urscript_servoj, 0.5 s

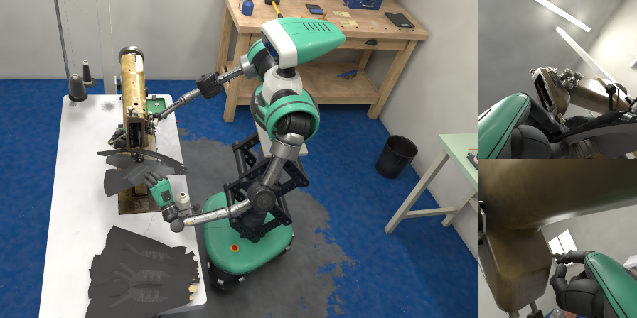R joints 59 4 -69 39 15 38 95, 627 142 246, 2 99 -13, 82 6 58, 0, tips 33 78 94, 29 111 121, 6 40 64, -10 38 59, -22 37 54. L joints 18 27 -8 62 -28 77 67, 519 211 190, 48 -86 -16, -7 15 -99, 0, tips 15 -37 126, 22 -52 126, 3 -50 126, -12 -47 122, -27 -49 110. Torso joints 305. Base. Camera 540 1251 1367, -22 -67 -71, -98 15 16
servoj([1.0306, 0.0686, -1.2126, 0.6885, 0.2619, 0.6680, 1.6643]) # right
rq_move(255) # right
set_thumb([0.033, 0.078, 0.094]) # right
set_index([0.029, 0.111, 0.121]) # right
set_middle([0.006, 0.040, 0.064]) # right
set_ring([-0.010, 0.038, 0.059]) # right
set_little([-0.022, 0.037, 0.054]) # right
servoj([0.3197, 0.4787, -0.1357, 1.0837, -0.4862, 1.3522, 1.1666]) # left
rq_move(255) # left
set_thumb([0.015, -0.037, 0.126]) # left
set_index([0.022, -0.052, 0.126]) # left
set_middle([0.003, -0.050, 0.126]) # left
set_ring([-0.012, -0.047, 0.122]) # left
set_little([-0.027, -0.049, 0.110]) # left
set_torso([0.305])
set_base([0.000, 0.000, 0.0000])

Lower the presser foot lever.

servoj([1.0314, 0.0665, -1.2122, 0.6841, 0.2627, 0.6702, 1.6657]) # right
set_index([0.029, 0.114, 0.120]) # right
set_middle([0.006, 0.039, 0.064]) # right
set_ring([-0.011, 0.038, 0.059]) # right
set_little([-0.022, 0.038, 0.055]) # right
servoj([0.4212, 0.4377, -0.1768, 0.9762, -0.5094, 1.3570, 1.1515]) # left
set_thumb([0.017, -0.057, 0.118]) # left
set_index([0.019, -0.039, 0.121]) # left
set_middle([0.004, -0.044, 0.123]) # left
set_ring([-0.012, -0.048, 0.122]) # left
